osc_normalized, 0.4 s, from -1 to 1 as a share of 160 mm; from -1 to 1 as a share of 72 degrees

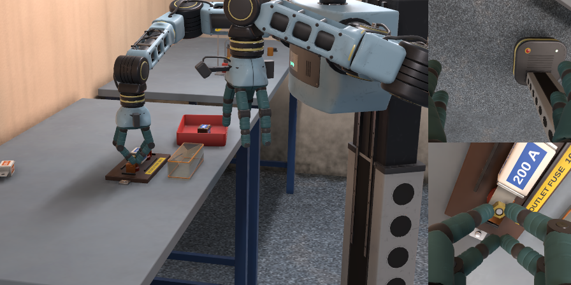R 503 -129 902, 0 0 -100, -100 -4 0, 8, tips 18 -13 131, 19 12 131, -19 7 129, -19 -6 129. L 362 360 1105, 0 0 -100, 0 -100 0, 112, tips 19 66 131, 19 -66 131, -19 -66 131, -19 66 131. Base. Camera 713 1545 1466, -23 -93 -30, -97 24 0

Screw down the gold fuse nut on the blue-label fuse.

[0.076, -0.059, -0.002, 0.001, 0.002, -0.708, 1.00, 0.005, 0.018, -0.009, 0.000, -0.028, -0.014, 0.000, -0.028, -0.016, 0.000, 0.028, -0.016, 0.000, 0.000, 0.000, 0.000, 0.000, 0.000, -1.00, 0.000, 0.000, 0.000, 0.000, 0.000, 0.000, 0.000, 0.000, 0.000, 0.000, 0.000, 0.000, 0.000, 0.000, 0.000]
